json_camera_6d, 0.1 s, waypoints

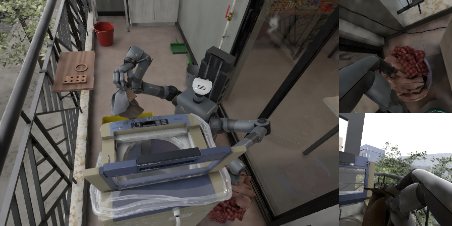R -218 -123 980, 5 100 2, -53 4 -85, 0, tips 28 39 123, 25 62 127, 6 49 117, -13 46 114. L 357 396 1265, -28 8 96, -58 -81 -10, 90, tips 17 8 123, 28 -97 126, 6 -101 125, -17 -101 121. Base. Camera 1770, 9 -63 -77
{"right": {"position": [-0.218, -0.123, 0.980], "rotation": [0.846, -0.029, -0.533, -0.532, 0.041, -0.846], "gripper": 0.000, "thumb": [0.028, 0.039, 0.123], "index": [0.025, 0.062, 0.127], "middle": [0.006, 0.049, 0.117], "ring": [-0.013, 0.046, 0.114]}, "left": {"position": [0.357, 0.396, 1.265], "rotation": [-0.764, 0.585, -0.270, -0.582, -0.807, -0.101], "gripper": 0.090, "thumb": [0.017, 0.008, 0.123], "index": [0.028, -0.097, 0.126], "middle": [0.006, -0.101, 0.125], "ring": [-0.017, -0.101, 0.121]}, "base": [0.000, 0.000, 0.000]}

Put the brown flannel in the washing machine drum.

{"right": {"position": [-0.171, -0.108, 0.926], "rotation": [0.848, -0.035, -0.529, -0.528, 0.032, -0.849], "gripper": 0.000, "thumb": [0.025, 0.049, 0.120], "index": [0.024, 0.056, 0.125], "middle": [0.006, 0.044, 0.113], "ring": [-0.013, 0.046, 0.114]}, "left": {"position": [0.358, 0.396, 1.266], "rotation": [-0.757, 0.595, -0.270, -0.590, -0.800, -0.108], "gripper": 0.091, "thumb": [0.017, 0.008, 0.124], "index": [0.029, -0.101, 0.125], "middle": [0.006, -0.101, 0.125], "ring": [-0.018, -0.101, 0.121]}, "base": [0.000, 0.000, -0.001]}
